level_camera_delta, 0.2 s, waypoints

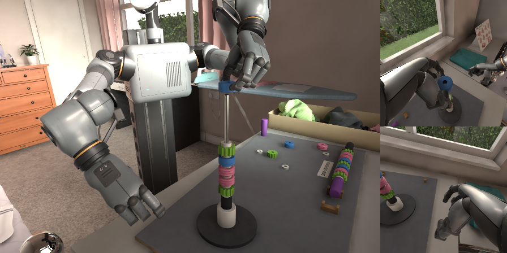R -101 317 404, 28 91 32, 60 9 -80, 30, tips 17 14 108, 27 78 109, 6 44 74, -13 40 67. L 80 110 527, -48 88 -6, -31 -10 95, 19, tips 17 -22 108, 26 -70 109, 6 -45 63, -14 -42 56. Base. Camera 489, -2 34 94, 100 5 0

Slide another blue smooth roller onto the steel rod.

R500500500t500499500i500500500m500501500r500500500 L499504500500500500485t501493498i499507498m500500500r500500500 B500500500
